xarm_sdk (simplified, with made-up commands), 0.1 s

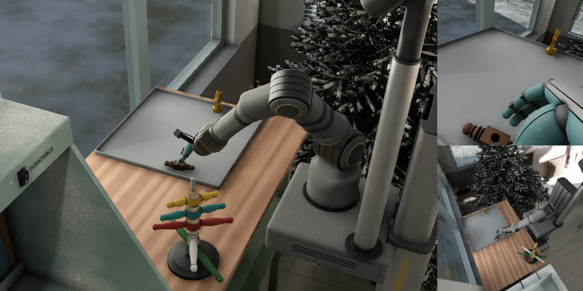R 494 -4 48, 54 15 -83, 15 -99 -8, 35, tips 12 16 104, 18 63 105, 3 63 105. Base. Camera -125 1257 1149, 30 -74 -60, -92 -39 2
arm.set_servo_cartesian([494.1, -4.0, 48.3, -174.2, -33.4, 5.4])
arm.set_gripper_position(365)
arm.move_thumb(12.4, 15.8, 103.9)
arm.move_index(17.7, 62.7, 105.1)
arm.move_middle(3.1, 63.3, 105.0)
base.move(0.0, 0.0, 0.0)

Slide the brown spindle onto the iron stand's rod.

arm.set_servo_cartesian([496.7, -4.2, 41.1, -174.2, -33.4, 5.4])
arm.set_gripper_position(369)
arm.move_thumb(12.3, 15.6, 103.9)
arm.move_index(17.7, 62.9, 105.1)
arm.move_middle(3.2, 63.5, 105.7)
